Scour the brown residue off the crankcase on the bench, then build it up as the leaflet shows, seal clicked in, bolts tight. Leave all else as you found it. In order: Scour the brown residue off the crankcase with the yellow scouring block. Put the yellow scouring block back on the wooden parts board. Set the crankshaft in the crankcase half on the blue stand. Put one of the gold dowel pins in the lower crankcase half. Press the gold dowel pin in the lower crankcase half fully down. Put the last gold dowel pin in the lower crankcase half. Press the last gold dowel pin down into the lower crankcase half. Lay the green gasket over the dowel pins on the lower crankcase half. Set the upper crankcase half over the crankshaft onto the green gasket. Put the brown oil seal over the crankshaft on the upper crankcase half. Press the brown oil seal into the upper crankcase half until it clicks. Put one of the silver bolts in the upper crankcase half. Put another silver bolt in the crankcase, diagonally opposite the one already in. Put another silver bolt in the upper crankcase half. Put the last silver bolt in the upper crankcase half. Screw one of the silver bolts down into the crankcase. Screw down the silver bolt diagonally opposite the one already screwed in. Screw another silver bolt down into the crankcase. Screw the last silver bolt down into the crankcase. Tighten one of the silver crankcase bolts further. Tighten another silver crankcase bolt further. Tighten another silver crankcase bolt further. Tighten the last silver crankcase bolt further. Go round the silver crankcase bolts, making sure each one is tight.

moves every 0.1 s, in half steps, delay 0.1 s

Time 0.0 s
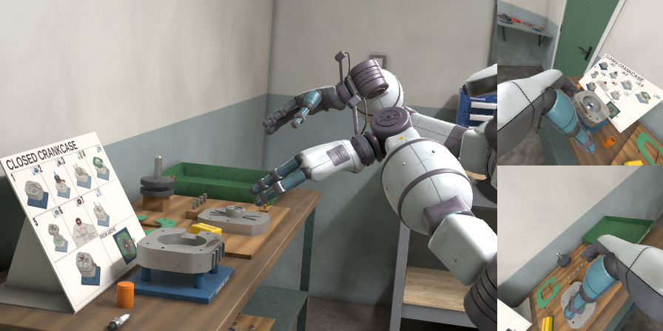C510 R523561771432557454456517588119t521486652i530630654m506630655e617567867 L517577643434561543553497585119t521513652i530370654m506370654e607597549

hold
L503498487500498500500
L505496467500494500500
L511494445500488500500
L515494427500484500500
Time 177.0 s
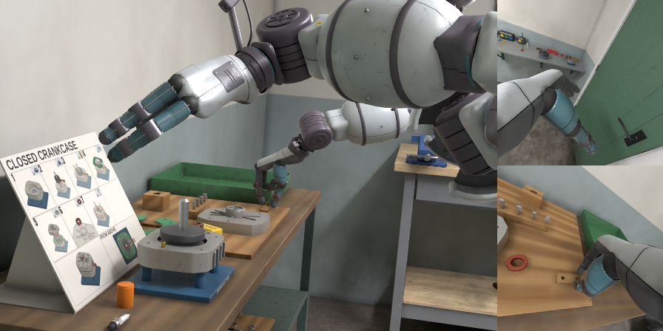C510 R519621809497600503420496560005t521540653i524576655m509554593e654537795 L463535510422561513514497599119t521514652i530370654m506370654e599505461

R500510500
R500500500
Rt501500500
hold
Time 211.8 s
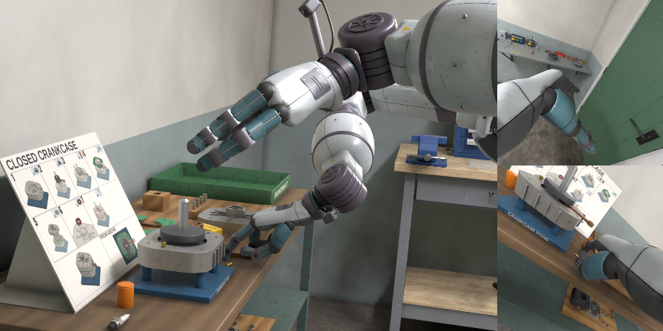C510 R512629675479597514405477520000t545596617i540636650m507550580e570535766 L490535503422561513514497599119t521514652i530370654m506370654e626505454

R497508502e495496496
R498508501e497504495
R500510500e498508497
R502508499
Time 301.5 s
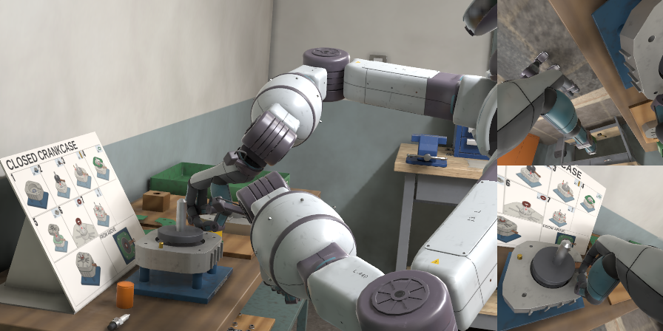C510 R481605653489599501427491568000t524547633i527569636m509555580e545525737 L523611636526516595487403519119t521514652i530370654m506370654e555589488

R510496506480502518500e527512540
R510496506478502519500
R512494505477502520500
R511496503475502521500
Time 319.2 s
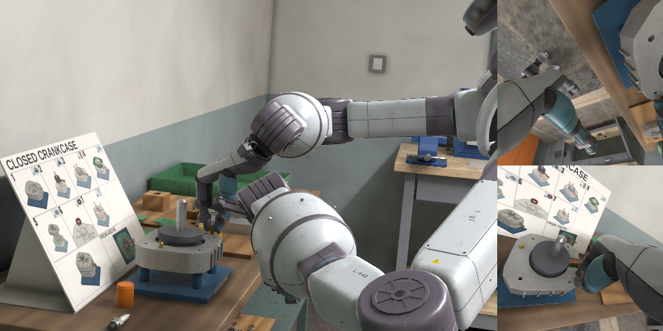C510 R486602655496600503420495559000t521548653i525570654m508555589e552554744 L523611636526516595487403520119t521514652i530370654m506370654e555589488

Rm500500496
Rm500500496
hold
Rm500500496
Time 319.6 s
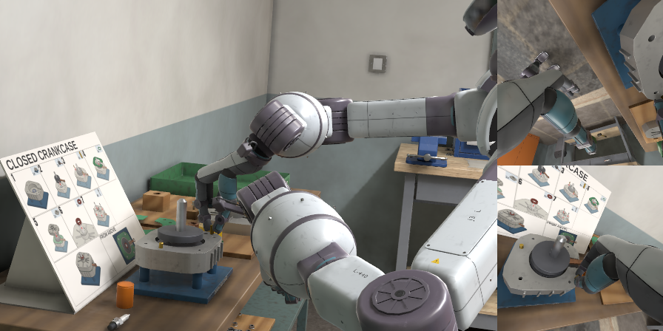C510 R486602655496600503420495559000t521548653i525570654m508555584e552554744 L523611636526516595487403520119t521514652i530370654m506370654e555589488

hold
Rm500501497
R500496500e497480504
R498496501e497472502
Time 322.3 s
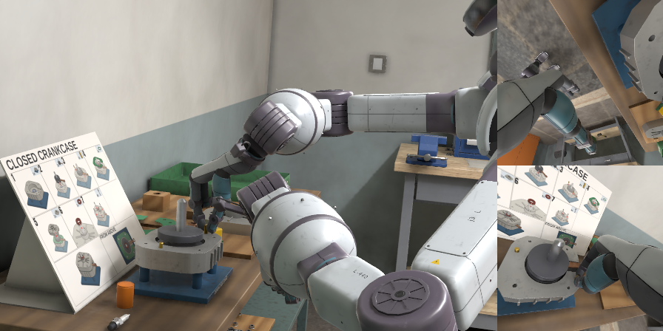C510 R483602656496600503420495559000t522548652i525570654m509556578e551549745 L523611636526516595487403520119t521514652i530370654m506370654e555590488

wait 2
Rt504518494i502481493
R500504500t504520493i503480492
hold
R502506499
R500508500
R500510500
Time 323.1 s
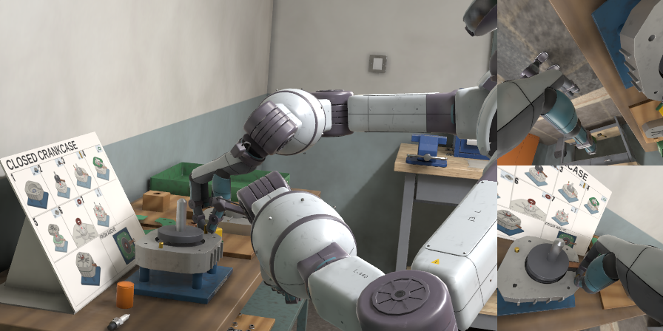C510 R483602656496600503420495559000t522548652i526570655m509556578e551550745 L523611636526516595487403520119t521514652i530370654m506370654e555590488

R500512500
R500512500
R500500500
hold
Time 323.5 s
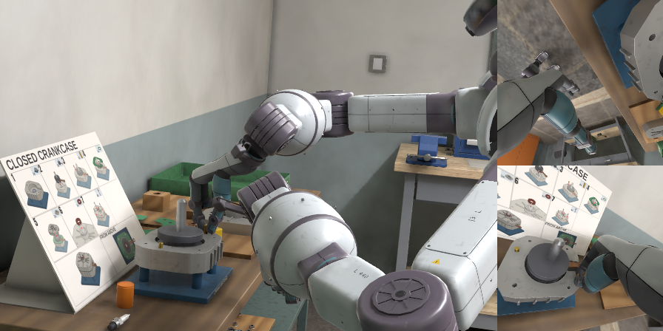C510 R483603656496600503420495559000t522549652i526570655m509556578e551550745 L523611636526516595487403520119t521514652i530370654m506370654e555590488

hold
hold
hold
hold
Rt505522491i503477490
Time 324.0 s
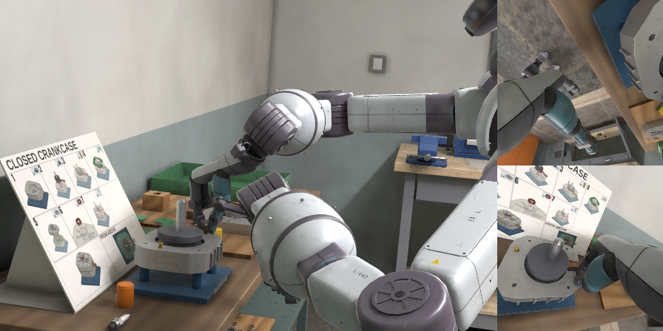C510 R483602656496600503420495559000t522548653i526570655m509556578e551550745 L523611636526516595487403520119t521514652i530370654m506370654e555590488

hold
R499502498t504522491i502476489
R499504498
R499506498
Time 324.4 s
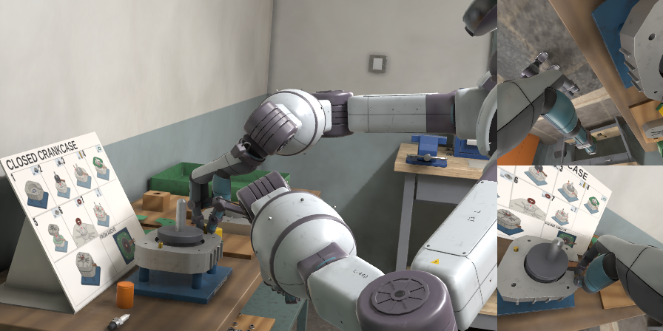C510 R483603657496600503420495559000t523549652i530570655m509556578e551550745 L523611637526516595487403520119t521514652i530370654m506370654e555590488

R499508498
hold
R499512498
Rt506521491
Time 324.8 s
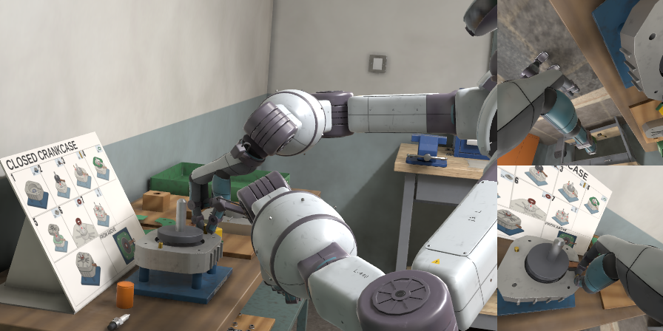C510 R483603656496600503420495559000t522549652i529570655m509556578e551550745 L523611636526516595487403520119t521514652i530370654m506370654e555590488

R498500501
R498500501
hold
hold
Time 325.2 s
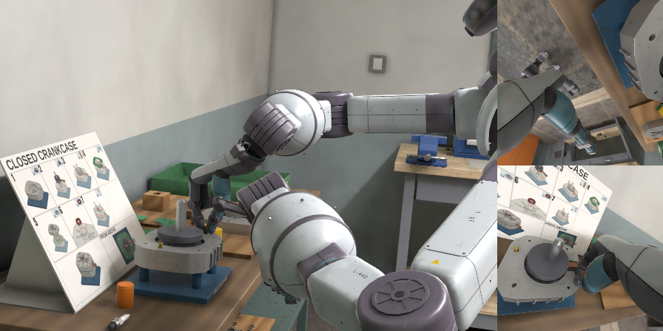C510 R483603656496600503420495559000t523548652i529569654m509556578e551550745 L523611636526516595487403520119t521514652i530370654m506370654e555590488

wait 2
Rt506519493i500477490
Rt502508498i499491497
Rt500499500i501500500
Ri501501500
hold
Rt501500500i500500499
R500502500t501498500i500502500
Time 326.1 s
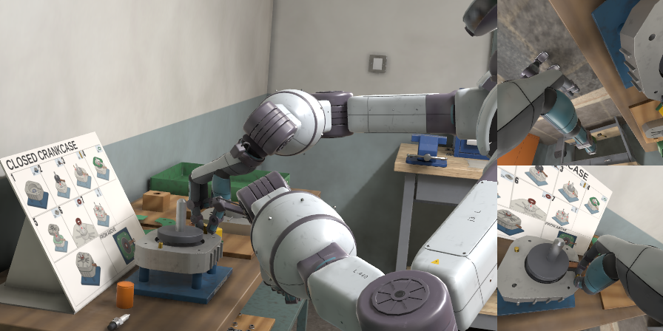C510 R483603656496600503420495559000t522547652i529572655m509556578e551550745 L523611636526516595487403520119t521514652i530370654m506370654e555590488

Rt501496500i500503500
Ri500503500
Rt500496500i500501500
Rt500497500i500499500
hold
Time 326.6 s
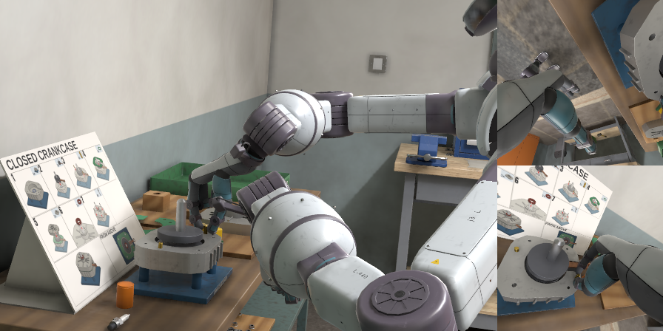C510 R483603656496600503420495559001t523543652i529574655m509556578e551550745 L523611636526516595487403520119t521514652i530370654m506370654e555590488

hold
R500496500
R500490500
R500484500i499501500m500499503
R500484500t499499501i497502500m500499507
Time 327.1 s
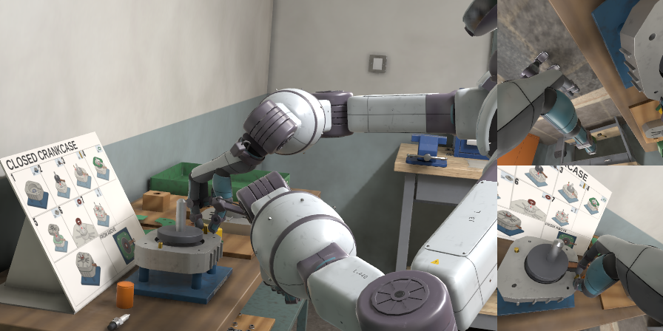C510 R483601656496600503420495559002t523542652i529573655m509556578e551550745 L523611636526516595487403520119t521514652i530370654m506370654e555590488

R500484500t499498501m500500507
R501484502i497502500m500500508
R503476505i497501500m500500507
R506468506t499499500i498501500m500499506e502476508
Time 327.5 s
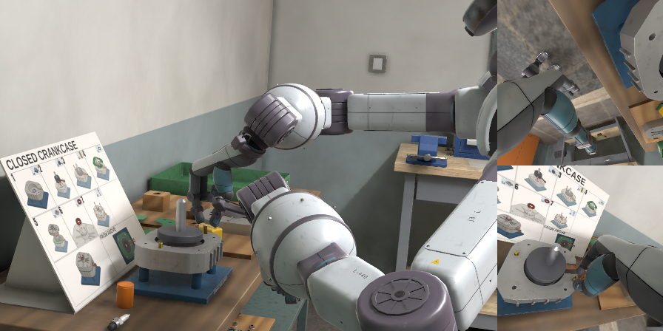C510 R483598657496600503420495559004t522541653i525576655m509555588e551549745 L523611636526516595487403520119t521514652i530370654m506370654e555590488

R506466506m500500504e502468508
R505472504e501466506
R502484503e502478503
hold
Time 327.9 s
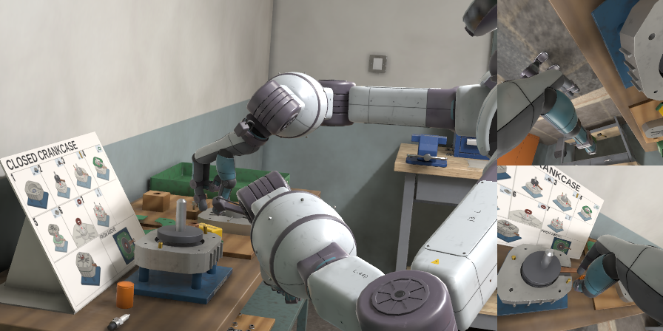C510 R484592658496600503420495559005t522540653i524576655m509555593e552543746 L523611636526516595487403519119t521514652i530370654m506370654e555590488

hold
hold
hold
Rt505502501i499505501m500500501
Rt533515497i499528502m499503521
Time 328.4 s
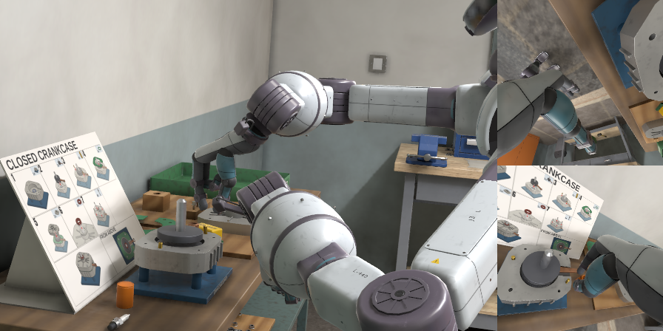C510 R484592658496600503420495559005t522540653i524576655m509555593e552542747 L523611636526516595487403520119t521514652i530370654m506370654e555589488

Rt556537482i502566491m497534554
Rt557557462i510581475m495597554
Rt528566448i510569465m498622518
Rt496556453i511538473m501601478
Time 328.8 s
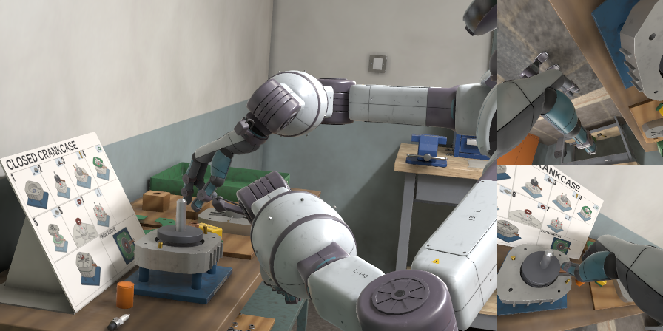C510 R484592658496600503420495559021t577572638i526637649m505588648e552542747 L523611636526516595487403520119t521514652i530370654m506370654e555589488

Rt485535470i507516486
Rt492513488i503500501m501514487
Rt498493506i493472523m499479515
Rt494473517i488432536m499412524
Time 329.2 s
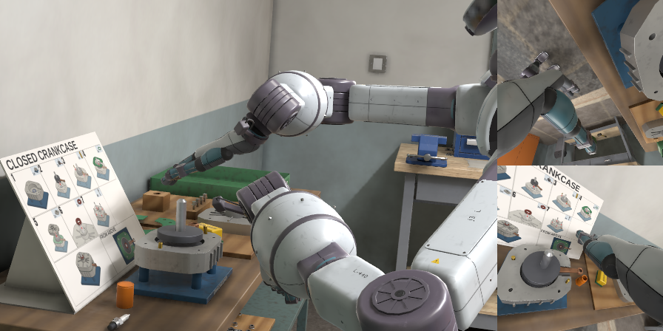C510 R484592658496600503420495559034t576627591i537675622m506688628e552542747 L523611636526516595487403520119t521514652i530370654m506370654e555589488

Rt481456517i490402527m502375485
Rt465446504i497415509m503398448
Rt463453493i500452498m504453444
Rt474469492i501484497
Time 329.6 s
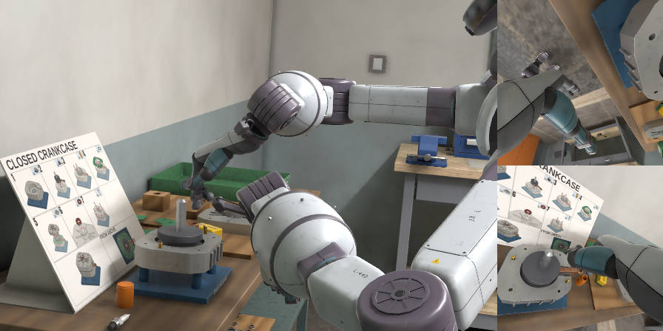C510 R484592658496600503420495559000t557587609i524581658m507564623e552542747 L523611636526516595487403520119t521514652i530370654m506370654e555589488

Rt487486496i500495499m500498491
Rt496497497i501496499
R500500500500498504500t498499498i500497499m500500498
R501504497502494508500t498499498i500497499
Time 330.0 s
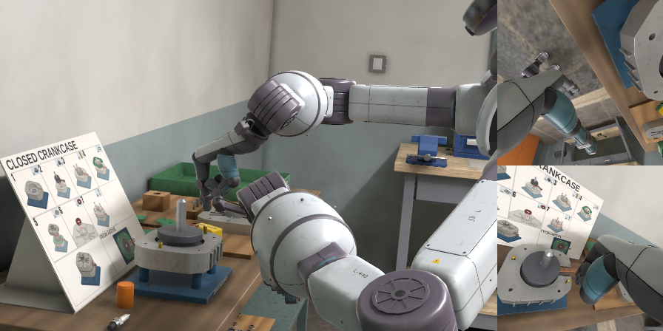C510 R484592658496600503420495559000t532556602i525564655m508554594e552542747 L523611636526516595487403520119t521514652i530370654m506370654e555589488

R503506496502492512500i501496499
R501508497503490517500
R501508497503490517500
R503508496504490516500
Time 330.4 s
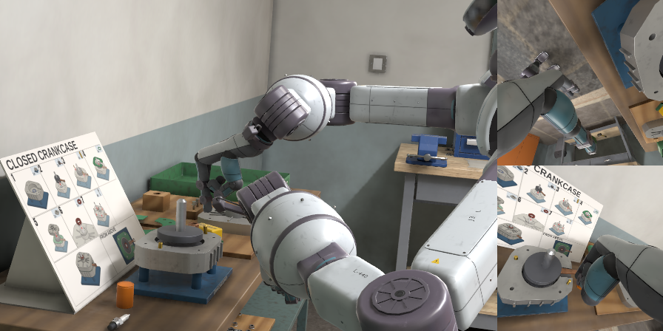C510 R484592657488599504417488555000t530555600i526561654m508554593e553543748 L523611636526516595487403520119t521514652i530370654m506370654e555589488

R503506496503490517500
R503508496503490517500
R501510497503490517500e510502513
R501508497504490516500
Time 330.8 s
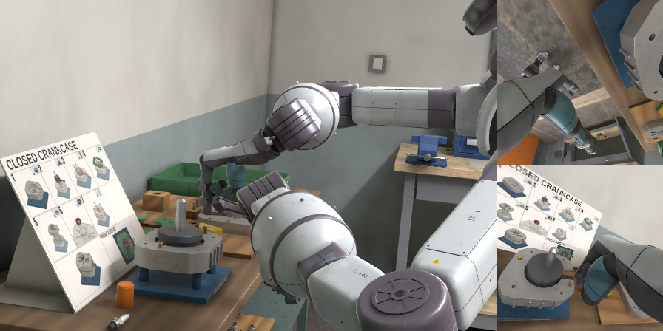C510 R483594657476597505416477549000t530555600i526561654m508554593e555545750 L523611636526516595487403520119t521514652i530370654m506370654e555589488

R502508499503490514500
R502506499501492511500
R502510499
R499510498
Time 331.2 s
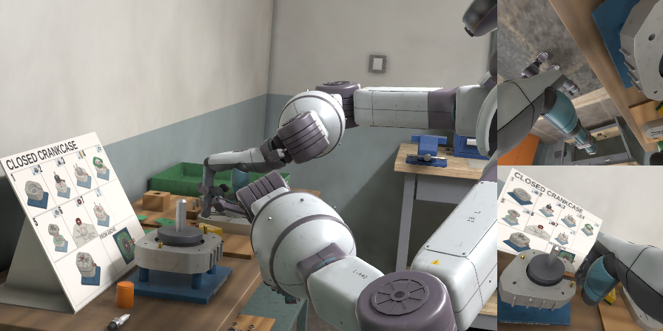C510 R483595656467594505415468542000t530555600i526561654m508554593e557545752 L523611636526516595487403520119t521514652i530370654m506370654e555590488

R499514498
R499514498
R500512500
hold
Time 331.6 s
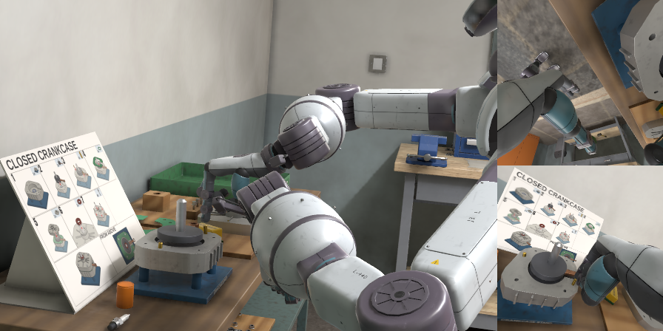C510 R483598656466594505415467542000t530555600i526561654m508554593e557547752 L523611636526516595487403520119t521514652i530370654m506370654e555590488

hold
hold
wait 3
R500502500
R501504502
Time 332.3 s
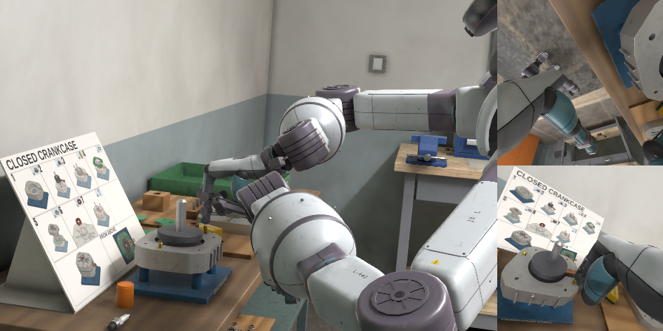C510 R483599656466594505415467542000t530555600i526561654m508554593e557547752 L523611636526516595487403520119t521514652i530370654m506370654e555590488

R501506502
R500506500
R500506500
hold
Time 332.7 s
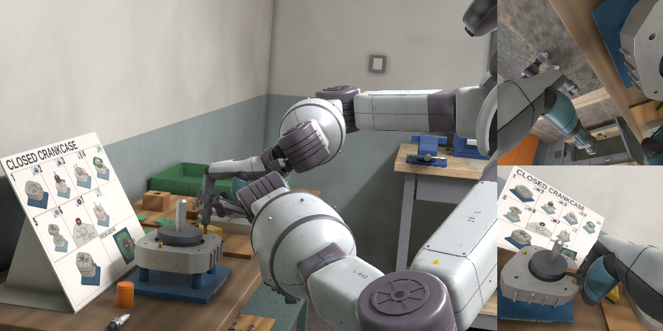C510 R483600656466594505415467542000t530555600i526561654m508554593e557548752 L523611636526516595487403520119t521514652i530370654m506370654e555590488

R500504500
Ri499498499
hold
R500500500
hold
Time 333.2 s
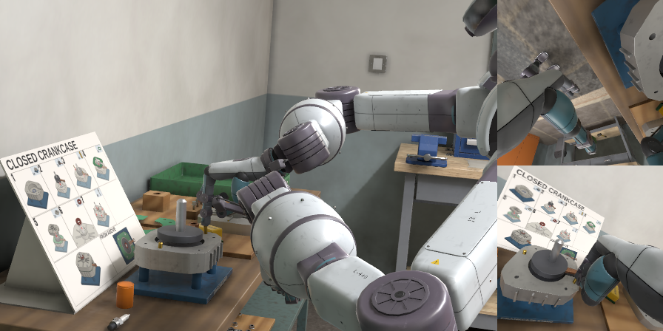C510 R483600656466594505415467542000t530555600i526560654m508554593e557548752 L523611636526516595487403520119t521514652i530370654m506370654e555590488

Ri499500500
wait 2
Ri500498499
R500502500
R500506500
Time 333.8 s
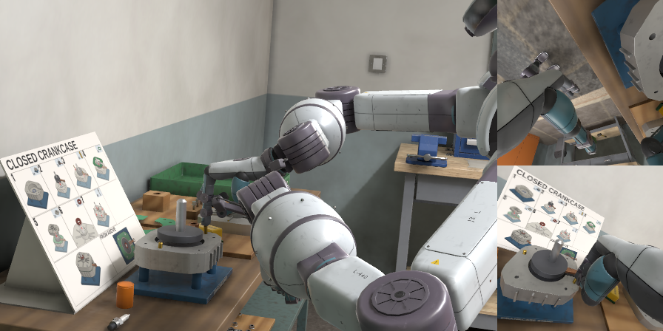C510 R483600656466594505415467542000t530555600i526560654m508554593e557548752 L523611636526516595487403520119t521514652i530370654m506370654e555590488

R500508500i499501500
R500508500
R500510500i499502501
R500512500i499503501
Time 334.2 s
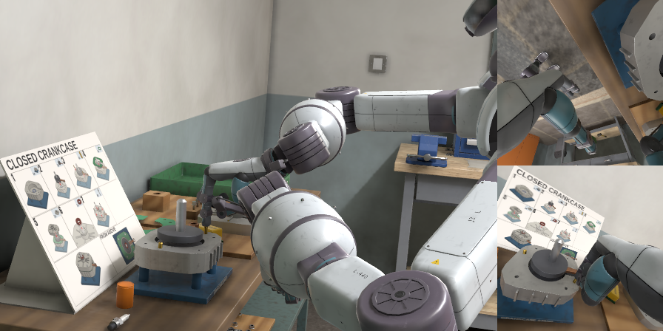C510 R483600656466594505415467542000t530555600i526559653m508554593e557549752 L523611636526516595487403520119t521514652i530370654m506370654e555590488

R500514500i499501500
R498516501i500498499
R498518501i499501500
R498520501i499503501
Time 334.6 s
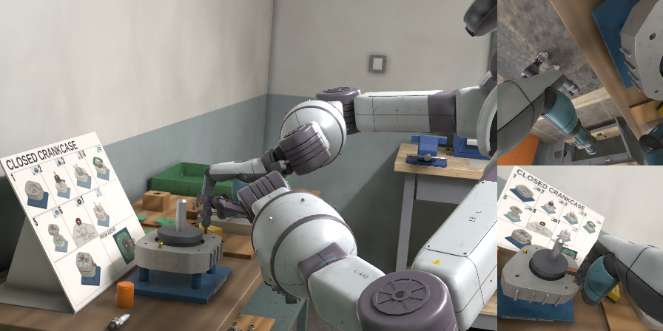C510 R483600656465594505416467542000t530555600i526560653m508554593e557549752 L523611636526516595487403520119t521514652i530370654m506370654e555590488

R498522501i499502500
R498522501i500496498
R498502501500500500500i499500500
Ri501493498
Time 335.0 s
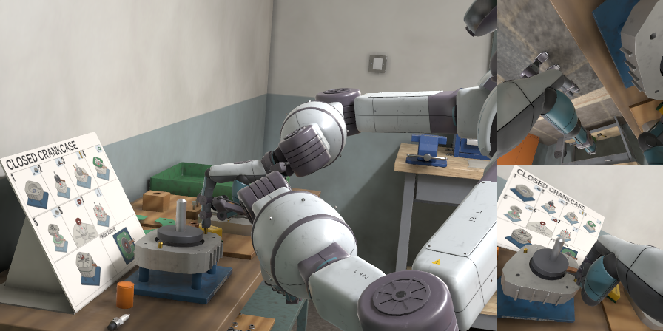C510 R483601656465594505416466542000t530555600i526560653m508554593e557550752 L523611636526516595487403520119t521514652i530370654m506370654e555590488

Ri500498499
Ri501495498
Ri501494498
Ri502490496
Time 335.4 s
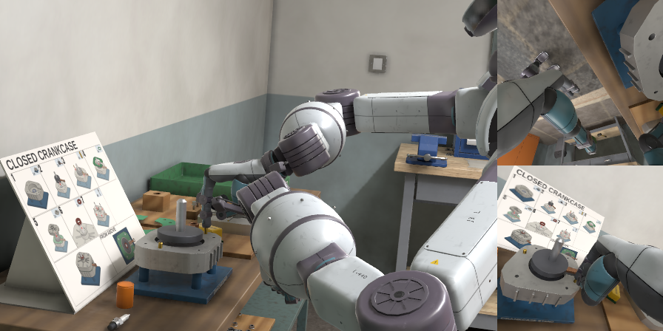C510 R483601656465594505416466542000t530555600i526558652m508554593e557550753 L523611636526516595487403520119t521514652i530370654m506370654e555590488

R500504500501500497500i501492497
Ri502489495
R502504499501500497500
R502506499i502490495
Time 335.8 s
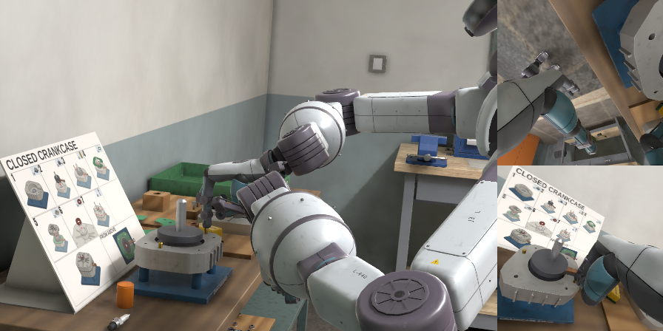C510 R483601657466594505416467542000t530555600i527555652m508554593e557550752 L523611636526516595487403520119t521514652i530370654m506370654e555590488

R502506499501500497500i502490495
R503510498i502490495
R503512498i501490495
R505516497i502486494
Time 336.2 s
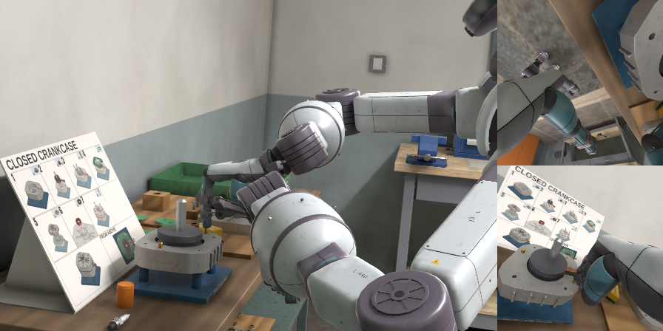C510 R483601657466594506416467542000t530555600i528554651m508554593e557550752 L523611637526516595487403520119t521514652i530370654m506370654e555590488

R505518497
R503520496i502488494
R500524500i502488494
R500526500i502490495
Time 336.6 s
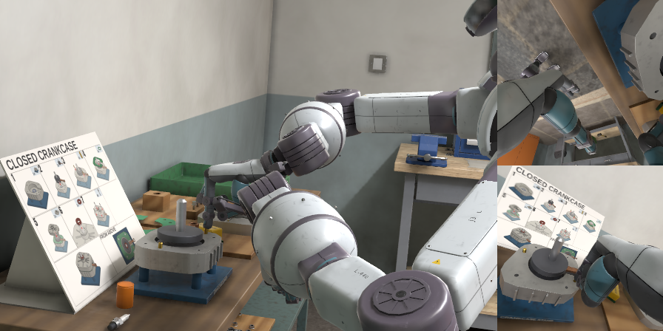C510 R483601656466594505416467542000t529552601i527555652m508554593e557550752 L523611636526516595487403520119t521514652i530370654m506370654e555590488

R500528500t500502499i501492496
R500530500i501493496
R496502500500500500500
R500504500501500497500t500502499i502489495
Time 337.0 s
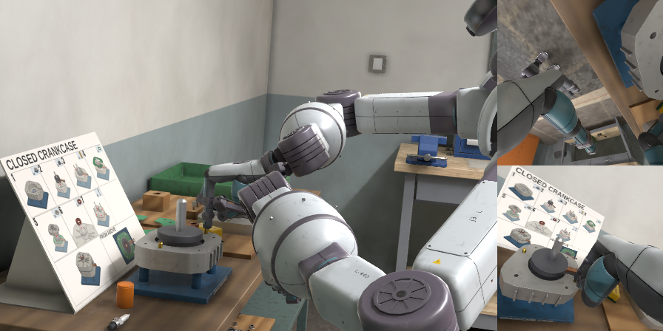C510 R483601657466594505416467542000t529552601i527555652m508554593e558551752 L524611636526516595487403520119t521514652i530370654m506370654e555590488

Ri502490496
Ri502491496
Ri500494497 L502500499
Ri499492496
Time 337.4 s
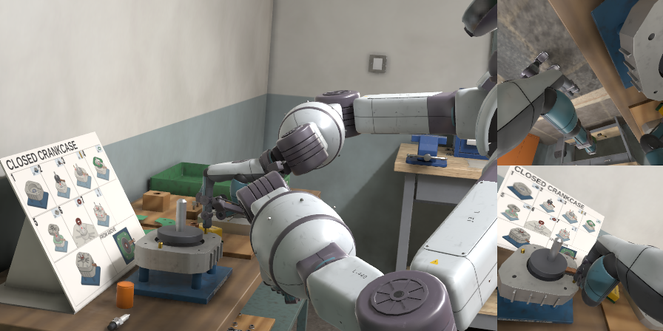C510 R483601657466594506416467543000t529554600i529554651m508554593e558551752 L523611637526516595487403520119t521514652i530370654m506370654e555590488

Ri497493496
R503502498501498497500
R505498497
R505496497499498498500
